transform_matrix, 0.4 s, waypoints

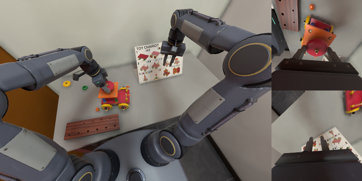R 430 -334 272, 0 0 -100, 49 87 0, 26. L 440 34 195, 1 -24 -97, 100 3 0, 77. Base. Camera 41 -22 670, 54 -17 -82, -29 -96 0
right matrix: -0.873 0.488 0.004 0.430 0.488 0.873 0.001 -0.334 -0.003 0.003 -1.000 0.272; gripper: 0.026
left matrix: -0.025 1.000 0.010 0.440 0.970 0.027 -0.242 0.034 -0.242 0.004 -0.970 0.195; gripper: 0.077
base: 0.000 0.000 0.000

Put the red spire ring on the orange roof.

right matrix: -0.873 0.488 0.004 0.430 0.488 0.873 0.000 -0.334 -0.003 0.002 -1.000 0.272
left matrix: -0.025 1.000 0.010 0.440 0.970 0.027 -0.242 0.034 -0.242 0.004 -0.970 0.184; gripper: 0.064
